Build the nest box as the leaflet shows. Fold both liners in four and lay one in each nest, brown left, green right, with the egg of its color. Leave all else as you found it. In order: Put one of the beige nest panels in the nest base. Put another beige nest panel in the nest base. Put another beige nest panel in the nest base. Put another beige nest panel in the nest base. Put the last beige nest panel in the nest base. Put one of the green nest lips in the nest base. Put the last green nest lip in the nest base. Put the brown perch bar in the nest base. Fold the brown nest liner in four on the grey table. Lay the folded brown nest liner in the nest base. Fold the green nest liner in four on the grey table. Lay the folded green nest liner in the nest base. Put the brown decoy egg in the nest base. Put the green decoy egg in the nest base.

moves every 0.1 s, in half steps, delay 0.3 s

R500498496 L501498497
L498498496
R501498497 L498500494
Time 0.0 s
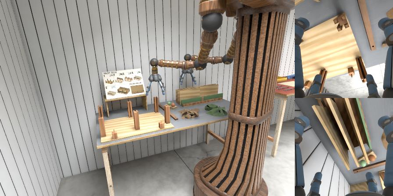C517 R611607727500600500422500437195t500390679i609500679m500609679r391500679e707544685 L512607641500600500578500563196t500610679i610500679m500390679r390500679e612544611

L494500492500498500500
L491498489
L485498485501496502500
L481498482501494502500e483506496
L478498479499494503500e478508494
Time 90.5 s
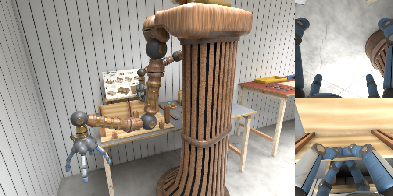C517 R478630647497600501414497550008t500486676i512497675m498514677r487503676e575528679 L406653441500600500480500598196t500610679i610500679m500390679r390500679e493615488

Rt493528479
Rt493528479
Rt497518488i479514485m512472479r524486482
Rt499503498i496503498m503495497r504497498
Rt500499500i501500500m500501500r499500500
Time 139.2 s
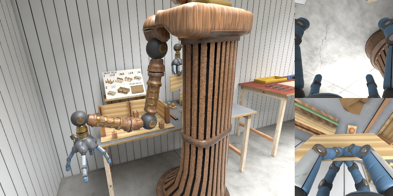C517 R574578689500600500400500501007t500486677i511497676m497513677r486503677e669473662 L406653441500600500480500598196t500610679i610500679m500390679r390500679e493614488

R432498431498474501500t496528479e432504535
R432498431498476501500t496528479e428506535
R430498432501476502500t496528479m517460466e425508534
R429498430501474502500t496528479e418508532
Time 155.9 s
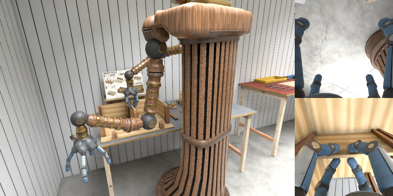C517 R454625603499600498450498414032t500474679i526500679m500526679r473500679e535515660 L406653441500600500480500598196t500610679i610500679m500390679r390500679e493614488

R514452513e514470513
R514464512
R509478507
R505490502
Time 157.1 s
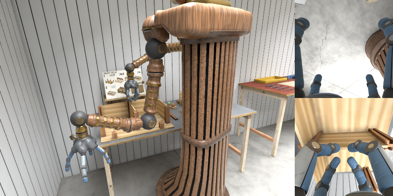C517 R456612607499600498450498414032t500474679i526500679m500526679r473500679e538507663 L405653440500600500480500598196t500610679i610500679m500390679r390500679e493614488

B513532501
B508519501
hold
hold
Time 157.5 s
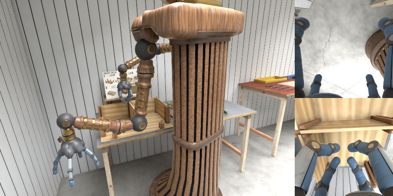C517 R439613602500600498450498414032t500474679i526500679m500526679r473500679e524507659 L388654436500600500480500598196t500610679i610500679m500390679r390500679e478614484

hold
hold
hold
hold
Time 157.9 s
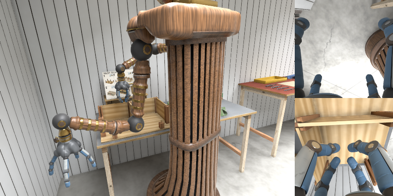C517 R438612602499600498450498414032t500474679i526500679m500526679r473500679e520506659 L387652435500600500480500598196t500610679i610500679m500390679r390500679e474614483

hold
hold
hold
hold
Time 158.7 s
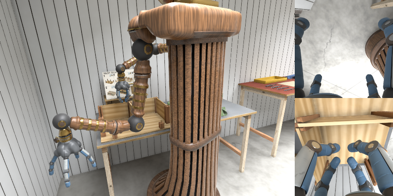C517 R437612601499600498450498414032t500474679i526500679m500526679r473500679e519506658 L386653435500600500480500598196t500610679i610500679m500390679r390500679e474614482

R546498526500510500500
R562498534500512500500e546490531
R577498543500516500500e562484539
R586498548500518500500e577486543
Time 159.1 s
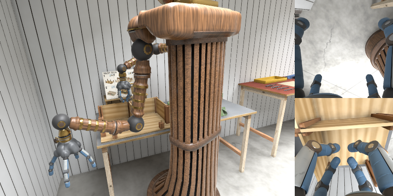C517 R441612603499600498447498415032t500474679i526500679m500526679r473500679e522506660 L386653435500600500480500598196t500610679i610500679m500390679r390500679e473614482

R591498551500520500500e583486541
R594500553501520497500e585490538
R594500553501520497500e591488535
R594498553499520498500e593484530
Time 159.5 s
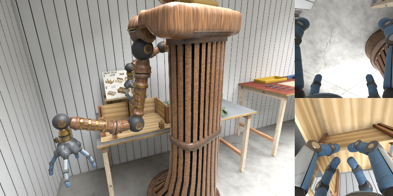C517 R458612613498600498437498423032t500474679i526500679m500526679r473500679e536503669 L386653435500600500480500598196t500610679i610500679m500390679r390500679e474614482

R594498553499520498500e595486525
R595498555501520497500e598486521 Le498498501
R594498553502520499500e600484516
R594498553500520500500e600480510
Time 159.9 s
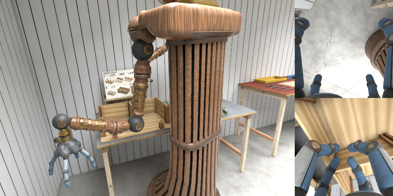C517 R478612625499600499425498433032t500474679i526500679m500526679r473500679e557500677 L386653435500600500480500598196t500610679i610500679m500390679r390500679e473614482

R596500553499520498500
R595498555501520497500
R594500553501520497500e602482494
R594500553500520500500e600480486
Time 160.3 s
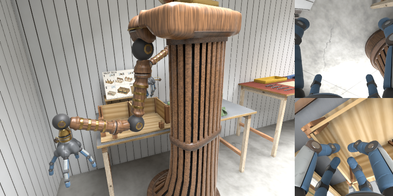C517 R499612637499600499416499446032t500474679i526500679m500526679r473500679e580496680 L386653435500600500480500598196t500610679i610500679m500390679r390500679e473614482

R592498552500520500500e601480481
R592498554501520497500e597482478
R592500554501522497500e591480474
R591500557500524500500e591480468
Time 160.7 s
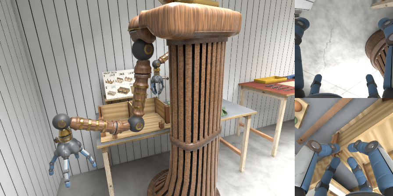C517 R519612650499600499409499459032t500474679i526500679m500526679r473500679e604492679 L386653435500600500480500598196t500610679i610500679m500390679r390500679e473614482

R590500558500524500500e587482465
R590500558500524500500e578486463
R590500560501526497500e573486463
R588500560502528499500e568490460
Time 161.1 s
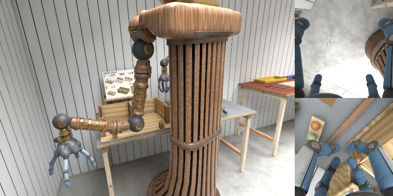C517 R539612662499600500403499476032t500474679i526500679m500526679r473500679e626487673 L386653435500600500480500598196t500610679i610500679m500390679r390500679e473614482

R588500558500528500500e563490460
R588500560500528500500e555492461
R587500561502528499500e550494464
R586500559502526499500e546498465
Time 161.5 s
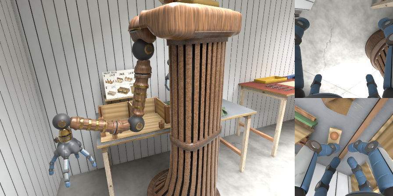C517 R559612676499600500400499496032t500474679i526500679m500526679r473500679e643484664 L386653435500600500480500598196t500610679i610500679m500390679r390500679e473614482

R588500558500526500500e541500468
R588500558500528500500e539502468
R586500559501528497500e534506473
R585502557501526497500e527508478
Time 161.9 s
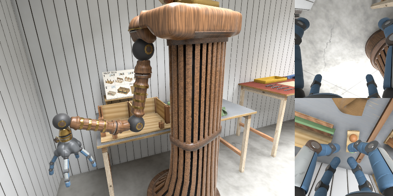C517 R578613689499600500401499516032t500474679i526500679m500526679r473500679e655483655 L386653435500600500480500598196t500610679i610500679m500390679r390500679e473614482

R579506553502522499500e521510483
R573508549502520499500e518512486
R565512540502516499500e515518489
R555516533502510499500e510520493
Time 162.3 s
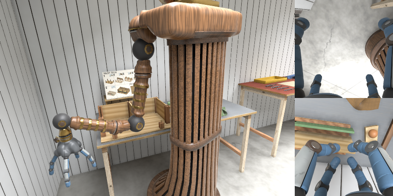C517 R597613703500600499407500536032t500474679i526500679m500526679r473500679e663484649 L386653435500600500480500598196t500610679i610500679m500390679r390500679e473614482

R543518525502506499500e506518498
R533516516
R521512509
R513508505
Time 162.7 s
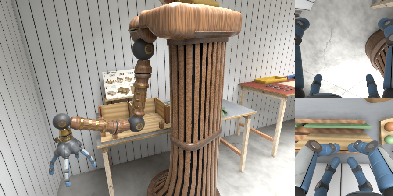C517 R610617712499600500411500545032t500474679i526500679m500526679r473500679e667488646 L387653435500600500480500598196t500610679i610500679m500390679r390500679e473614482

R508504503
hold
hold
hold
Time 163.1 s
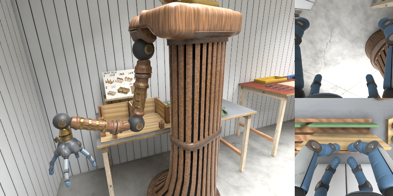C517 R615620714500600500411500546032t500474679i526500679m500526679r473500679e668492645 L386653435500600500480500598196t500610679i610500679m500390679r390500679e473614482

hold
hold
R496496495
hold
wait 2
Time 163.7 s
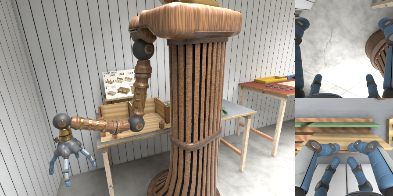C517 R615620714500600500411500546032t500474679i526500679m500526679r473500679e668491645 L386653435500600500480500598196t500610679i610500679m500390679r390500679e473614482

R498500496
R498504496
R500508496
R501508497
R501510497
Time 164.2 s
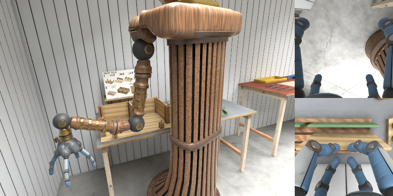C517 R614620714500600500411500546032t500474679i526500679m500526679r473500679e668491645 L386653435500600500480500598196t500610679i610500679m500390679r390500679e473614482

R498510496
R498510496
R500508496
R500508496
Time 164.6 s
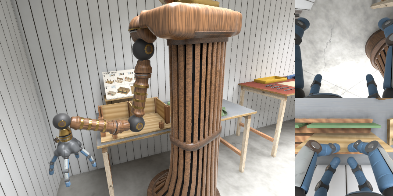C517 R615623714500600500411500546032t500474679i526500679m500526679r473500679e668493646 L386653435500600500480500598196t500610679i610500679m500390679r390500679e473614482

R499508498
R499508498
R501510497e492500508
R501510497e492500508
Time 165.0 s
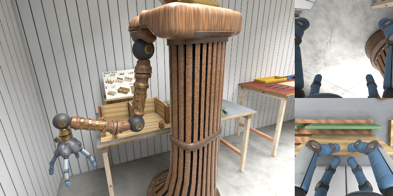C517 R614626714500600500411500546032t500474679i526500679m500526679r473500679e668496646 L386653435500600500480500598196t500610679i610500679m500390679r390500679e473614482

R499508498e494506507
R498508496e499512503
R498508496
R501506497
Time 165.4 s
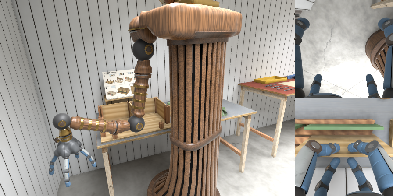C517 R615628714500600500411500546032t500474679i526500679m500526679r473500679e667496647 L386653435500600500480500598196t500610679i610500679m500390679r390500679e473615482

R501502497
hold
hold
hold
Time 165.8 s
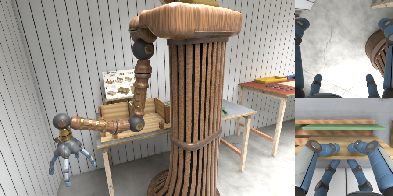C517 R615630714500600500411500546032t500474679i526500679m500526679r473500679e667498647 L386653435500600500480500598196t500610679i610500679m500390679r390500679e473614482

Rt500505500i495500500m500496500r505500500
hold
R499498498t500505500i495500500m500495500r505500500
Rt500505500i494500500m500495500r506500500
Rt500505500i495500500m500495500r505500500
Rt500505500i494500500m500495500r506500500
